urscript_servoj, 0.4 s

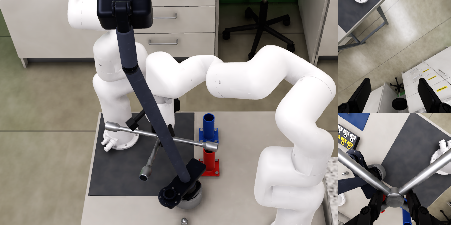R joints 30 -1 59 122 10 63 -74, 33 116 202, -15 -5 -99, 37 92 -11, 49. L joints -60 -17 24 110 7 86 143, 401 532 369, 0 0 -100, 0 100 0, 89. Camera -669 -541 1437, 48 43 -76, 61 -79 -5
servoj([0.5224, -0.0149, 1.0377, 2.1211, 0.1809, 1.0918, -1.2849]) # right
rq_move(115) # right
servoj([-1.0487, -0.3021, 0.4249, 1.9159, 0.1227, 1.5025, 2.4924]) # left
rq_move(0) # left

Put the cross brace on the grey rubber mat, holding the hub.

servoj([0.6182, 0.1925, 1.0336, 2.1055, -0.2443, 0.8955, -1.1940]) # right
rq_move(142) # right
